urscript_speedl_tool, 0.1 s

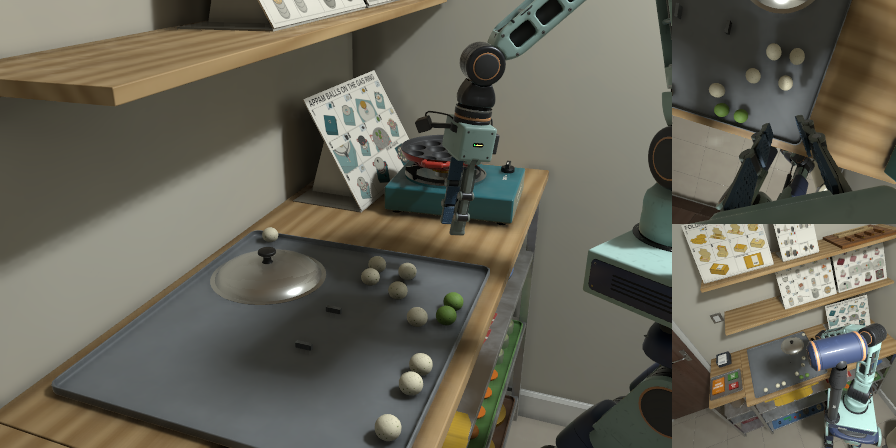R 206 463 1110, -13 99 -2, -16 0 99, 42. Base. Camera 595, -1 39 92, 100 2 0

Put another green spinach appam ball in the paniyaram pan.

speedl(in_tool([0.070, -0.204, 0.092, -0.02, 0.09, -0.08]), a=5)
rq_move(177)
set_base([0.000, 0.000, 0.00])
